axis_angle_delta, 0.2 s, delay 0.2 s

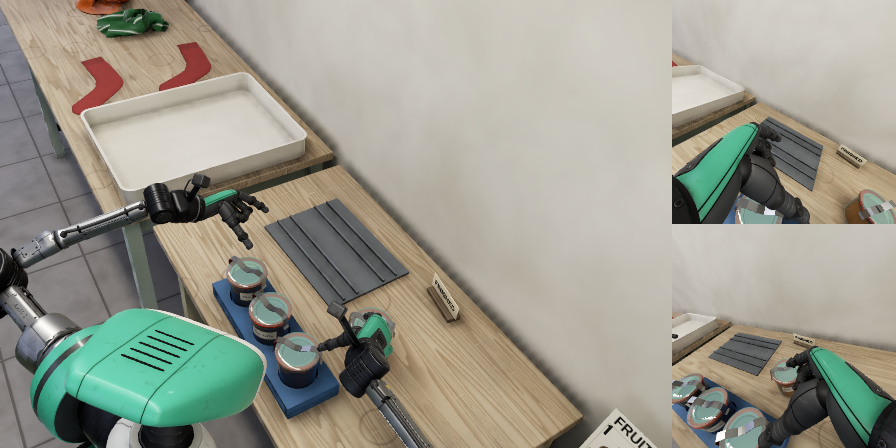R 477 -8 229, 8 69 -72, 99 -11 0, 71, tips 15 -13 123, 16 103 125, 6 44 74, -10 40 66, -21 39 59. L 534 311 252, 39 -67 -64, -86 -51 1, 71, tips 15 12 123, 15 -105 123, 6 -44 74, -9 -40 66, -21 -39 60. Base. Camera -116 -463 1186, 56 48 -68, 68 -73 5

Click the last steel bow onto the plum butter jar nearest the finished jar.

done
